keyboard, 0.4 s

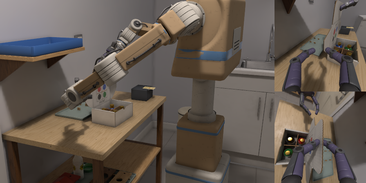R -186 301 1510, -58 70 -42, -81 -42 41, 0, tips 0 -8 145, 0 7 146. L -270 402 1337, -5 25 97, 100 0 5, 27, tips 0 22 146, 0 -22 147. Base. Camera 574, 0 27 96, 100 0 0

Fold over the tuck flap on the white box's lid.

R> d1 r1 w1 L> x1
